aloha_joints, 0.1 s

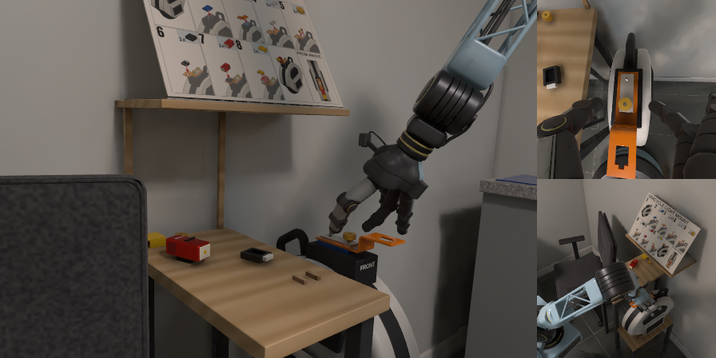R joints 58 41 43 133 35 -20 38, 643 -171 858, 54 -1 -84, -22 -97 -13, 74, tips 0 -50 176, 30 125 157, 0 48 178, -30 122 159. Torso joints 487. Base. Camera 308 559 1059, 60 -79 -15, -79 -61 3
[1.010, 0.722, 0.742, 2.314, 0.618, -0.344, 0.658, 0.49, 0.000, -0.050, 0.176, 0.030, 0.125, 0.157, 0.000, 0.048, 0.178, -0.030, 0.122, 0.159, 0.487, 0.000, 0.000, 0.000]

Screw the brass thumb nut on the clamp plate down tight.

[0.944, 0.677, 0.665, 2.282, 0.693, -0.241, 0.621, 0.49, 0.000, -0.050, 0.175, 0.030, 0.124, 0.157, 0.000, 0.048, 0.179, -0.030, 0.125, 0.156, 0.487, 0.000, 0.000, 0.000]
